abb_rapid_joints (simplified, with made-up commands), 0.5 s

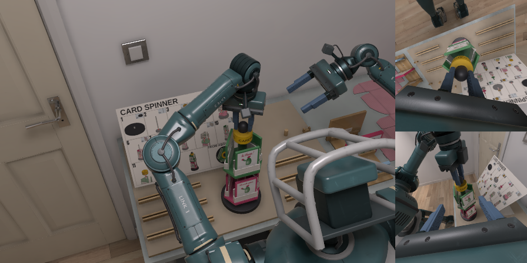R joints 99 55 -66 94 -39 75 -42, 444 -137 427, 0 88 -48, 100 0 0, 80. L joints 120 14 -87 76 -63 106 -145, 445 27 372, 1 0 -100, 53 85 0, 29. Torso joints 360. Base. Camera -299 335 1202, 67 -15 -73, -29 -96 -6
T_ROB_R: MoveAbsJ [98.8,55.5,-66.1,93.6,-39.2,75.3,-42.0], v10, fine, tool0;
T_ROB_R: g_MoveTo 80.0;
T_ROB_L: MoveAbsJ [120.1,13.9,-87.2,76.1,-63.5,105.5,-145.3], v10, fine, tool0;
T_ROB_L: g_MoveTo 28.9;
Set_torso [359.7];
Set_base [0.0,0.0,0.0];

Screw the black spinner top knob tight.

T_ROB_L: MoveAbsJ [120.2,14.1,-87.3,76.7,-63.3,105.3,-144.9], v10, fine, tool0;
T_ROB_L: g_MoveTo 43.9;
